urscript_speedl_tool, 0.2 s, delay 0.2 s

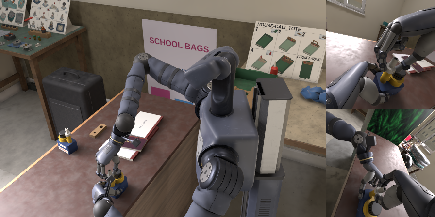R -261 966 1008, 0 100 1, -79 0 -61, 18, tips 15 31 124, 23 64 125, 6 64 124, -10 42 56, -22 42 51. L -263 1044 1010, 41 57 71, 87 0 -50, 51, tips 15 -12 124, 24 -78 125, 6 -78 125, -10 -43 56, -22 -42 51. Base. Camera 1078, -3 55 83, 100 5 0

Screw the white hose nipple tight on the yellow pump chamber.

speedl(in_tool([0.002, 0.001, 0.000, 0.00, 0.02, 1.93]), a=5) # right
rq_move(246) # right
set_thumb([0.000, 0.000, 0.000]) # right
set_index([0.000, 0.000, 0.000]) # right
set_middle([0.000, 0.000, 0.000]) # right
set_ring([0.000, 0.000, 0.000]) # right
set_little([0.000, 0.000, 0.000]) # right
speedl(in_tool([0.000, 0.000, 0.000, 0.00, 0.00, 0.00]), a=5) # left
rq_move(159) # left
set_thumb([0.000, 0.000, 0.000]) # left
set_index([0.000, 0.000, 0.000]) # left
set_middle([0.000, 0.000, 0.000]) # left
set_ring([0.000, 0.000, 0.000]) # left
set_little([0.000, 0.000, 0.000]) # left
set_base([0.000, 0.000, 0.00])
